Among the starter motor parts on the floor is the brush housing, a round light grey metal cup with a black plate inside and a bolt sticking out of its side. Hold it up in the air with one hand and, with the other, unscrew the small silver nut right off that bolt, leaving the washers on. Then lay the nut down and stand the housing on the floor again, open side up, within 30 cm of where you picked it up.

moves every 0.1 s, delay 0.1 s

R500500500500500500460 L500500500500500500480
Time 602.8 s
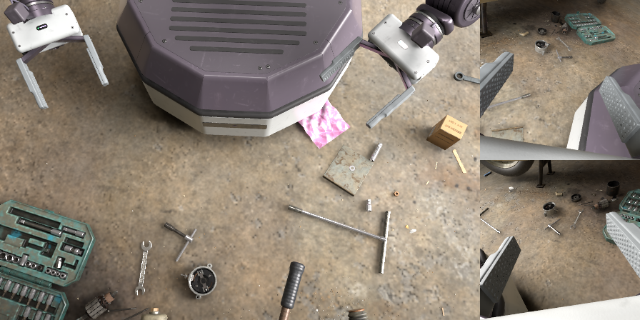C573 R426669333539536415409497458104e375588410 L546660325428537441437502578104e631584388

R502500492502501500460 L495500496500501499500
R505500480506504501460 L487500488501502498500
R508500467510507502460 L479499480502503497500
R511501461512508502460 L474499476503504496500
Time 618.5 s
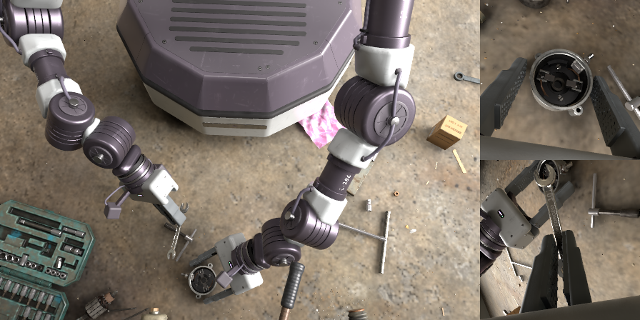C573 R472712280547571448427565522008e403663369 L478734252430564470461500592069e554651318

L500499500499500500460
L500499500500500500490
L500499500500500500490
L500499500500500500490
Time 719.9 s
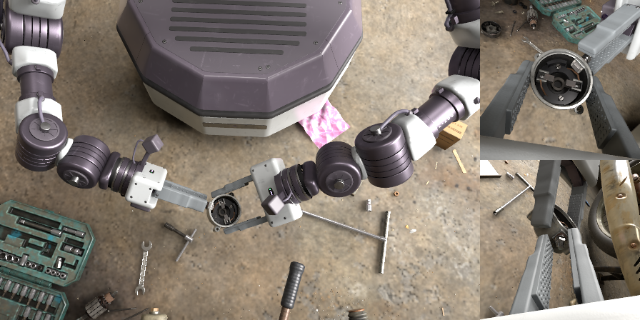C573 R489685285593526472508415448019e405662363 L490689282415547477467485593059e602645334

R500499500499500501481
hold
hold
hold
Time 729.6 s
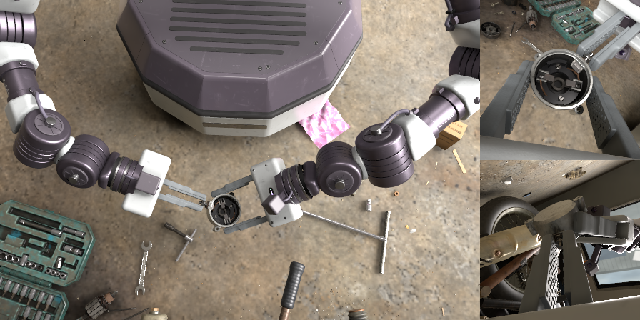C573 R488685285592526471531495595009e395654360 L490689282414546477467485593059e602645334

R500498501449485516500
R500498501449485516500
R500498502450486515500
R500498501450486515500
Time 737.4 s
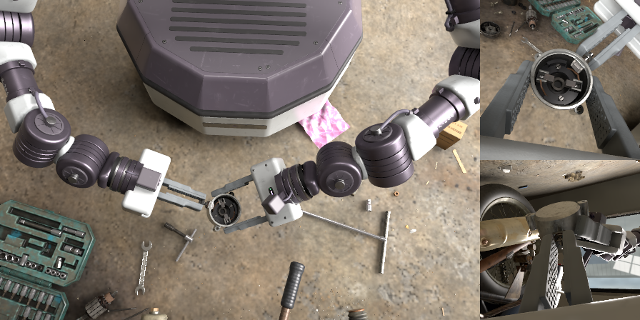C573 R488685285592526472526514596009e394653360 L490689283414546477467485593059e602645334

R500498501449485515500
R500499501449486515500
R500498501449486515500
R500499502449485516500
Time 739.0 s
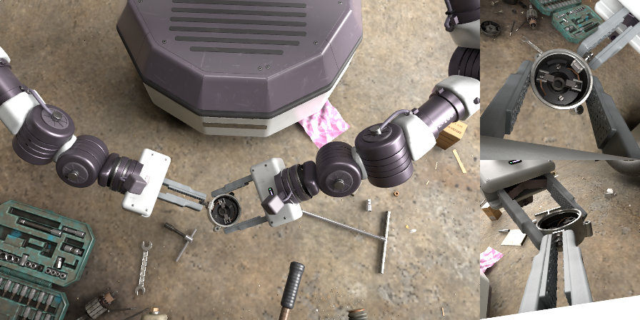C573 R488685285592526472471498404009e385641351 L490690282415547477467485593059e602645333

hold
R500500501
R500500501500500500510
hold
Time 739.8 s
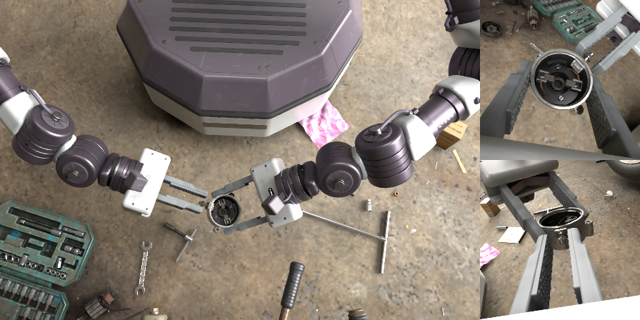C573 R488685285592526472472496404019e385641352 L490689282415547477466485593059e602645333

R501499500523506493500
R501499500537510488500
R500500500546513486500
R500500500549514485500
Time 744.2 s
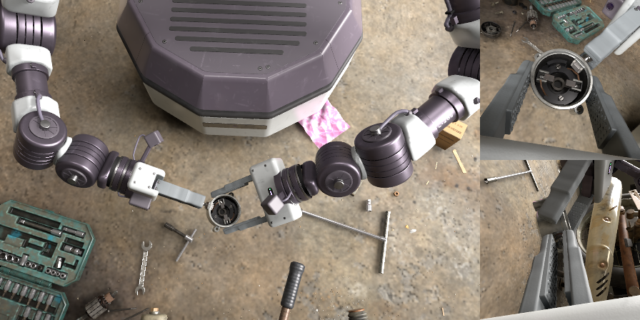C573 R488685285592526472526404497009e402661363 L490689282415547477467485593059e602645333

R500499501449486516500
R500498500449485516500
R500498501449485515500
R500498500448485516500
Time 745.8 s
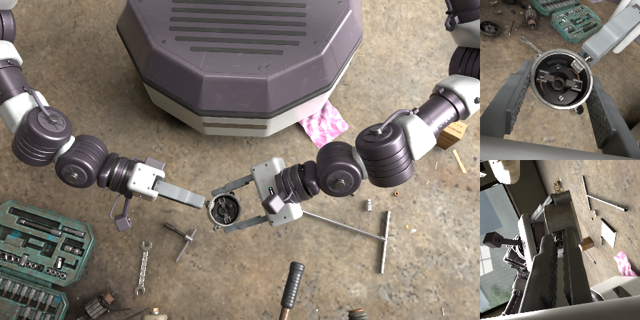C573 R488685285592526472474597503009e389647356 L490689283414547478467485593059e602645334

R500499502449485516500
R500499502449485516500
R500500501450486516500
R500500501450486515500
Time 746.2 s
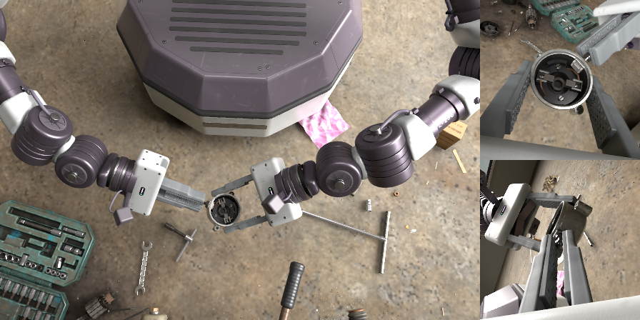C573 R488685285592526472462565434009e387644354 L490690283414547478467485593059e602645334

R500500501450485516500
R500500501452486515500
R500500501469491510500
hold
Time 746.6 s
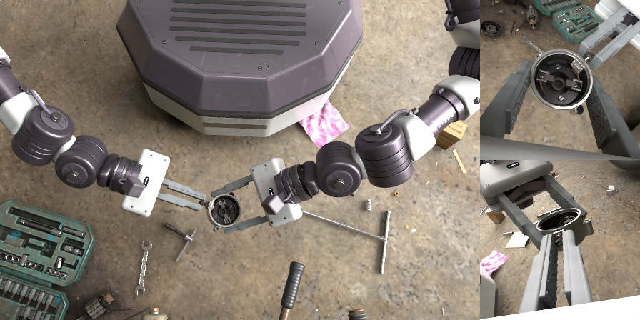C573 R488685285592526472471501404009e385641352 L490690282415547477467485593059e602645334

hold
hold
R500500501500500500510
hold
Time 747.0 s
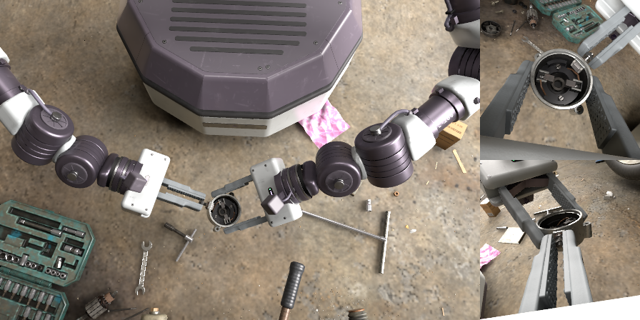C573 R488685285592526472472496404009e385640351 L490690282415547477467485593059e602645333

hold
hold
R500499500504501499500
R500499500510503497500
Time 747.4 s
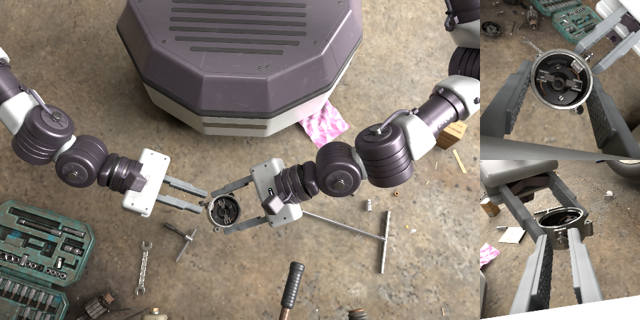C573 R488685285592526472472497404019e385641352 L490689282415547477467485593059e602645333

R501499500522506493500
R501499500537510489500
R500499500547513486500
R500499500550515485500
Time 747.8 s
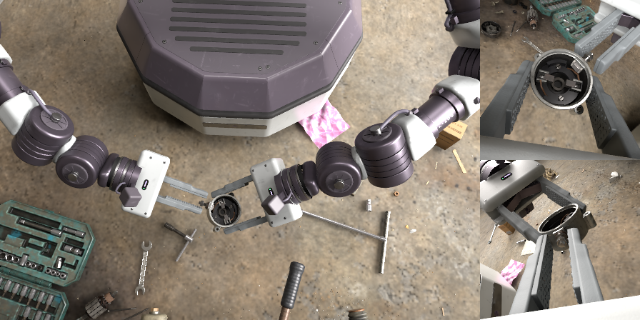C573 R488685285592526472464537414019e386642352 L490689282415547477467485593059e602645334

R500500501550515484500
R500499500550514484500
R500499500551514484500
R500499500550514485500
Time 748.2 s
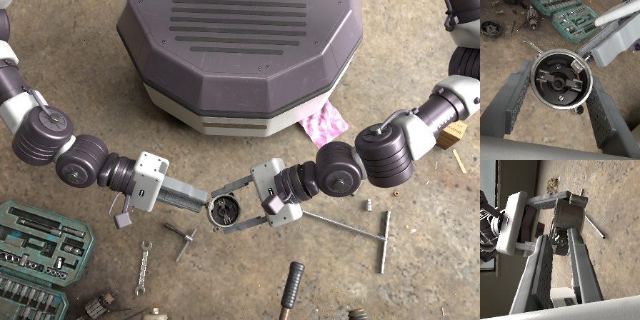C573 R488685285593526472466589470019e388645355 L490689282415547477467485593059e602645334

R500500501551514485500
R500499500550514485500
R500499500550514484500
R501499500551514484500e505506503
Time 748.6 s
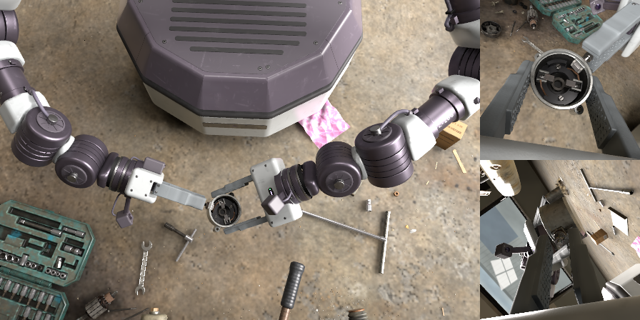C573 R488685285592526472488590543019e390648357 L490689282415547477467485593059e602645334

R501499500551514484500
R500499500550514485500
R500500501550514485500
R500499500551514485500
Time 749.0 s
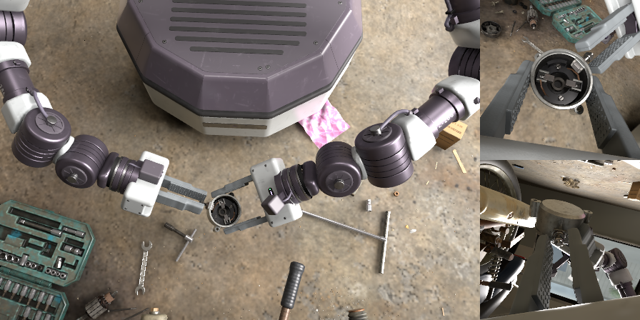C573 R488685285592526472517538591019e392651359 L490689282415547477467485593059e602645333

R500499500550514485500
R500499500550514485500
R500500501550514485500
R500500500550515484500
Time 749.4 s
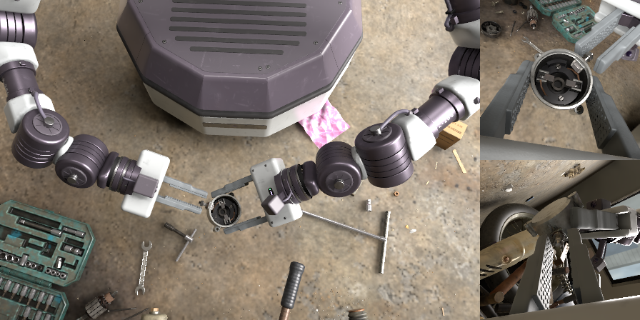C573 R488685285592526472536464586019e395655360 L490689282415547477467485593059e602645333

R501499500551515484500
R500499500551514484500
R500499500550514485500
R500500500550514485500
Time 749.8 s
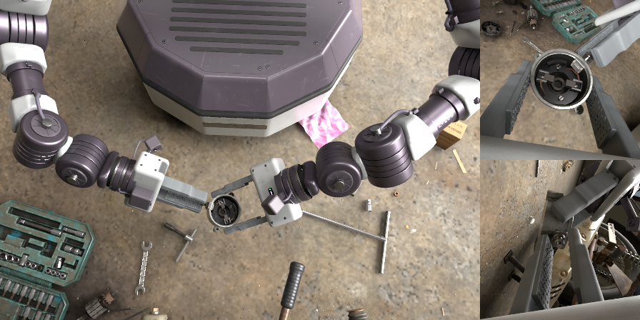C573 R488685285592526472534411530019e399658362 L490689282415547477467485593059e602645333

R501499501550514484500
R500499500551514484500
R500499500539511488500
R500499500520506494500
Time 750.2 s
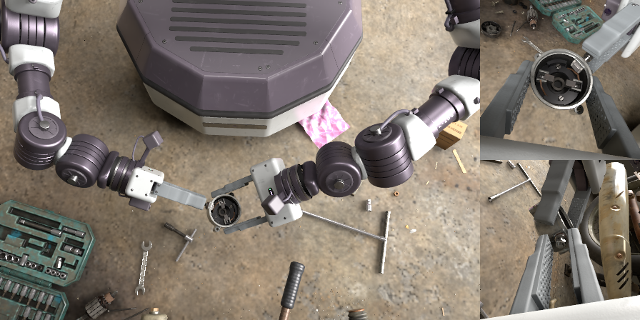C573 R488685285592526472513410458019e404661363 L490689282415547477467485593059e602645333

hold
hold
hold
R500499500500500500481
hold
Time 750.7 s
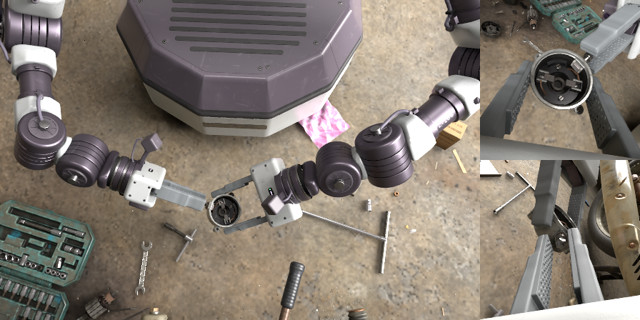C573 R488685285592526472509414449019e405662364 L490689282415547477467485593059e602645333

hold
hold
hold
hold
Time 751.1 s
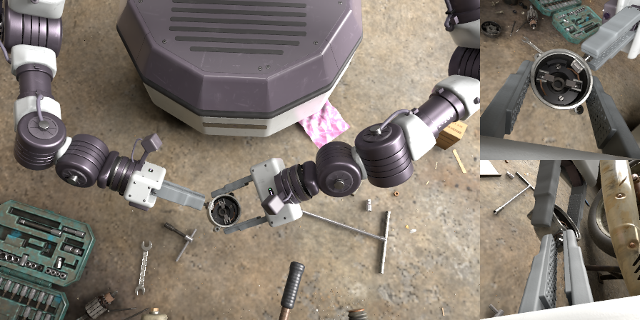C573 R488685285592526472509414449010e405662363 L490689282415547477467485593059e602645334

hold
hold
R499500501496499501500
R499499501489497503500
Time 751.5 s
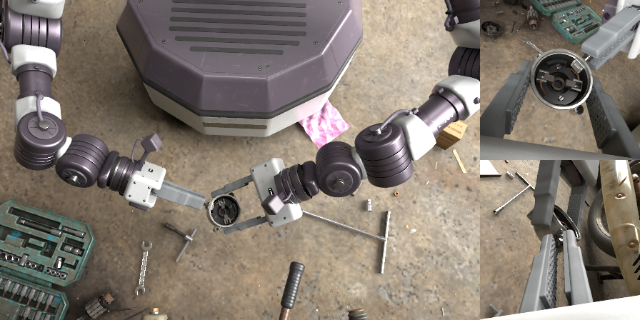C573 R488685285592526472509414449009e405662363 L490689282415547477467485593059e602645334

R499499501477493507500
R499499500462489512500
R499499500453487515500
R499499500449486516500
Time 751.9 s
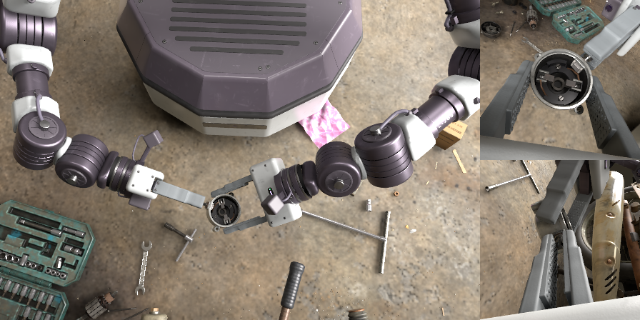C573 R488685285592526472523404488009e403661363 L490689282415547477467485593059e602645333

R499499500450486516500
R499499501450486515500
R500498501450486515500
R500498500449486516500
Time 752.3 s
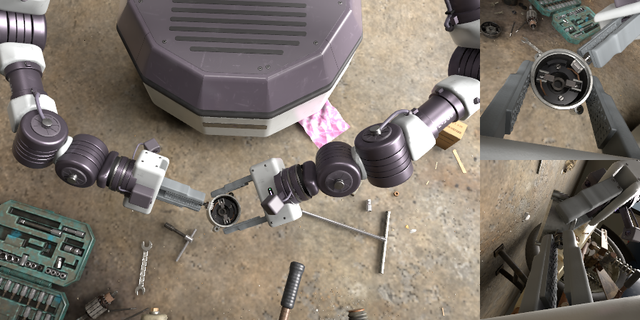C573 R488685285592526472538428558009e398658362 L490689282414547477467485593059e602645333

R500498500449485516500
R499498501449485516500
R500498501450486515500
R500498501449485515500
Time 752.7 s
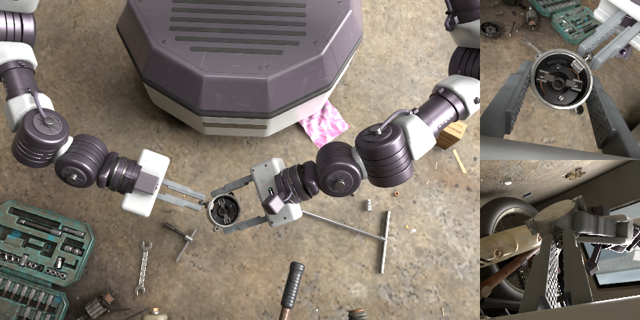C573 R488685285592527472531495595009e395654360 L490689282414546477467484593059e602645334

R500498501448485515500
R500498501449485515500
R500498502449485516500
R500498501450486516500
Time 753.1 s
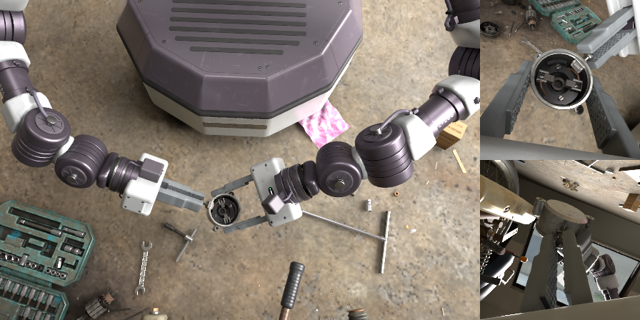C573 R488685285592526472505565576009e392651359 L490689283414546477467485593059e602645334

R500498502450486515500
R500499502449485515500
R500499502449485516500
R500499502450485516500
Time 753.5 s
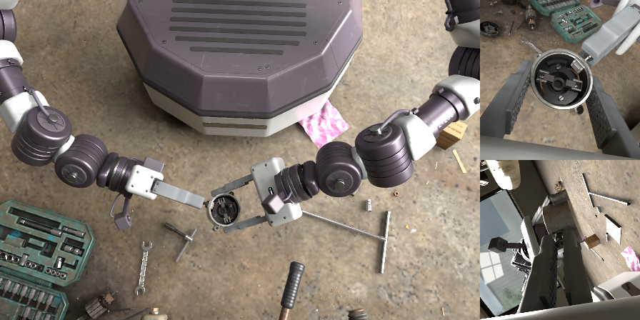C573 R488685285592526472477596512009e389648357 L490689283414547478467485593059e602645334

R500499502450485515500
R501499501449485515500
R501499501450486516500
R500499501450486516500
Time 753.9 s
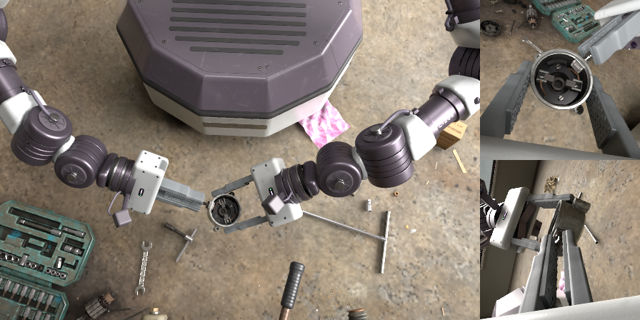C573 R488685285592526472462572442009e387644355 L490690283415547478467485593059e602645334

R500500501450485516500
R500500501450485515500
R500500501459488512500
R500500501479494507500
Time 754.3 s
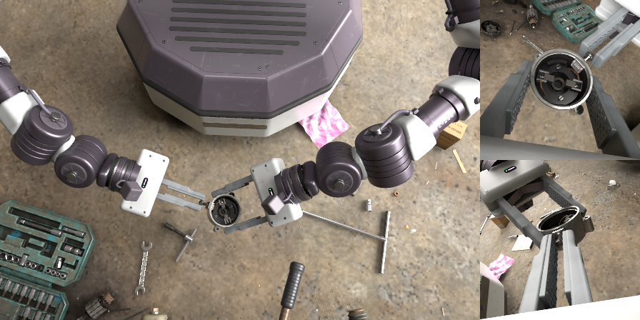C573 R487685285592526472469507405009e385641352 L490690282415547477467485593059e602645333

hold
hold
hold
R501499501500500500510
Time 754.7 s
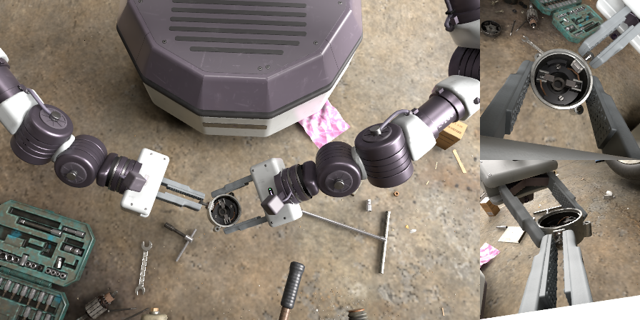C573 R487685285592526472472496404009e385640352 L490690282415547477467485593059e602645333

hold
hold
R500499500
R500499500504501499500
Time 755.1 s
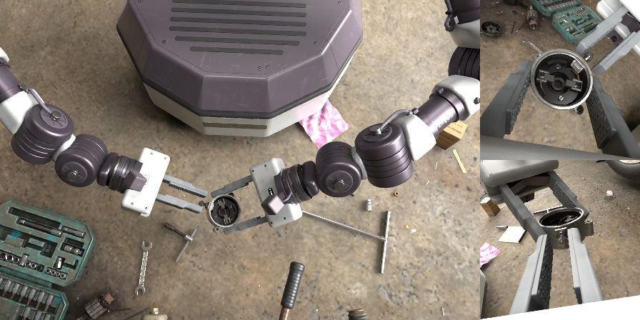C573 R488685286592526472472496404019e385640352 L490689282415547477467485593059e602645333

R500499500511503496500
R500499500522506493500
R500500500537510489500
R500499499546513486500
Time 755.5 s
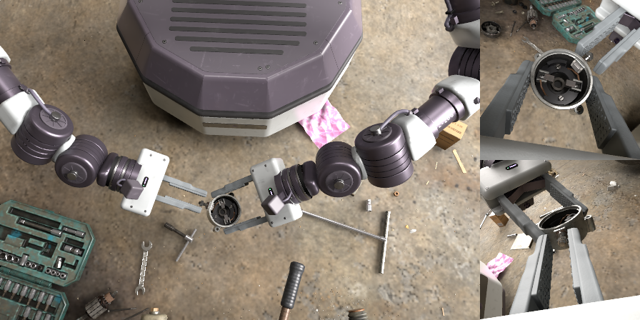C573 R488685286592526472467520408019e385641352 L490689282415547477467485593059e602645333

R500499500550515484500
R500499500550515484500
R501499500550514485500
R500500500550514485500
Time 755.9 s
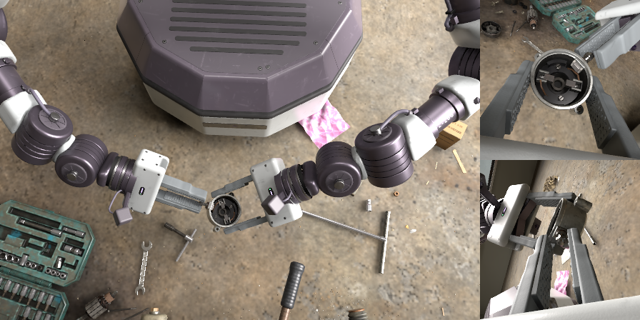C573 R488685285592526472463580453019e387644355 L490689282415547477467485593059e602645334

R500500501551514485500
R500499500551514484500
R501499500551514484500
R500499500550514485500
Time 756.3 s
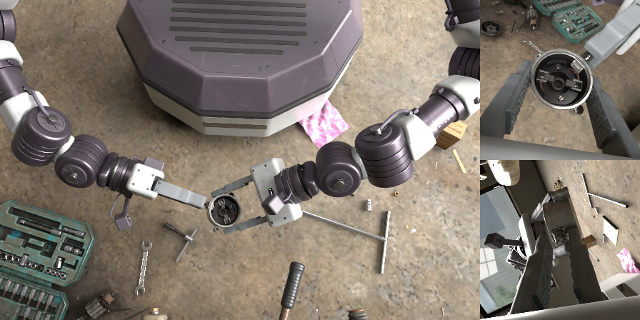C573 R488685285593526472481595526019e389648357 L490689282415547477467485593059e602645333

R500499501550514485500
R500499500550514484500e505506503
R500500500550514484500
R500499500551514485500
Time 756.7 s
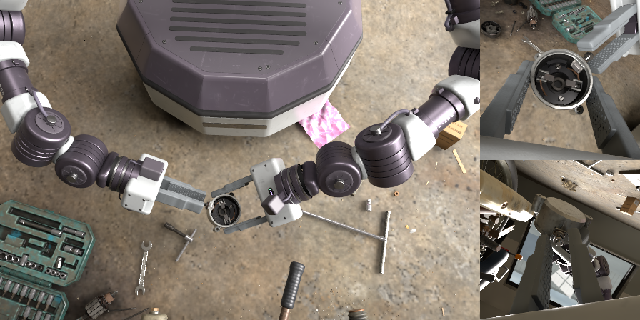C573 R488685285593525472510554583019e391651359 L490689282415547477467485593059e602645333

R501499500550514485500
R501499500550514485500
R500500501551515485500
R500499500550514485500
